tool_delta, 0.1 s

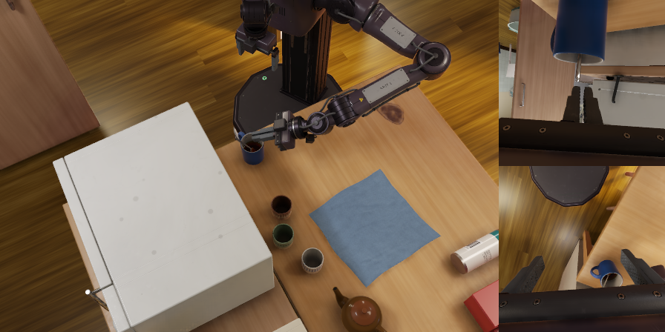R -54 1371 1075, 0 100 0, 84 0 -54, 110. L -65 1490 869, -92 39 5, -5 0 -100, 5. Camera 2353, -5 89 46, 100 6 0

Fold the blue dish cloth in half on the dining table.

R500500500500500500500 L510534470503512501502
